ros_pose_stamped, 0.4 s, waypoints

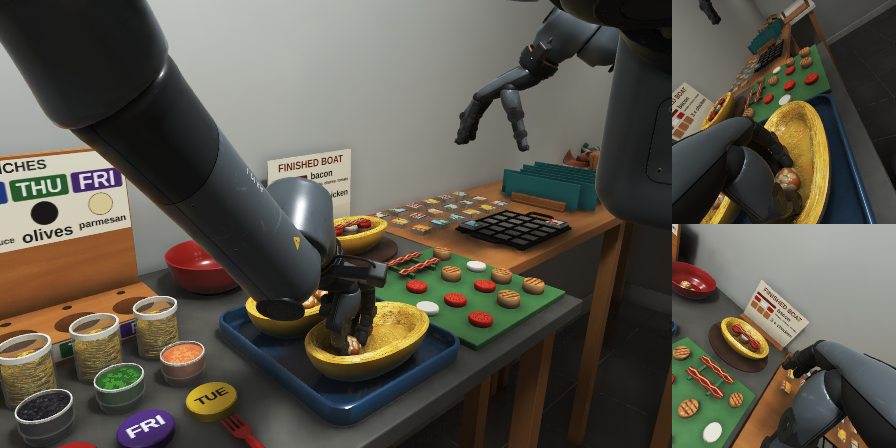R 449 -347 256, 0 0 -100, 100 0 0, 96, tips 17 -13 122, 29 106 123, 6 107 125, -18 107 121. L 395 88 49, 1 -2 -100, -33 94 -2, 26, tips 17 -23 123, 25 -67 124, 6 -65 125, -13 -40 60. Base. Camera 16 506 392, 66 -68 -31, -72 -70 1
right_pose: {position: {x: 0.4491, y: -0.3466, z: 0.2557}, orientation: {x: -0.707, y: -0.707, z: 0.000, w: 0.000}}
right_gripper: {position: 0.0960}
right_thumb: {thumb_x: 0.0168, thumb_y: -0.0127, thumb_z: 0.1219}
right_index: {index_x: 0.0291, index_y: 0.1060, index_z: 0.1235}
right_middle: {middle_x: 0.0056, middle_y: 0.1070, middle_z: 0.1246}
right_ring: {ring_x: -0.0180, ring_y: 0.1068, ring_z: 0.1211}
left_pose: {position: {x: 0.3950, y: 0.0885, z: 0.0486}, orientation: {x: -0.167, y: 0.986, z: -0.009, w: 0.006}}
left_gripper: {position: 0.0265}
left_thumb: {thumb_x: 0.0166, thumb_y: -0.0229, thumb_z: 0.1234}
left_index: {index_x: 0.0253, index_y: -0.0668, index_z: 0.1242}
left_middle: {middle_x: 0.0056, middle_y: -0.0648, middle_z: 0.1245}
left_ring: {ring_x: -0.0132, ring_y: -0.0403, ring_z: 0.0603}
base: {forward: 0.0000, left: 0.0000, turn_left: 0.000}

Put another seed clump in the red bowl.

right_pose: {position: {x: 0.4493, y: -0.3468, z: 0.2555}, orientation: {x: -0.707, y: -0.707, z: 0.000, w: 0.000}}
left_pose: {position: {x: 0.3965, y: 0.0869, z: 0.0800}, orientation: {x: -0.171, y: 0.985, z: -0.013, w: 0.006}}
left_gripper: {position: 0.0118}
left_thumb: {thumb_x: 0.0176, thumb_y: -0.0320, thumb_z: 0.1220}
left_index: {index_x: 0.0253, index_y: -0.0649, index_z: 0.1237}
left_middle: {middle_x: 0.0056, middle_y: -0.0601, middle_z: 0.1227}
left_ring: {ring_x: -0.0133, ring_y: -0.0413, ring_z: 0.0573}
base: {forward: 0.0001, left: 0.0000, turn_left: 0.000}
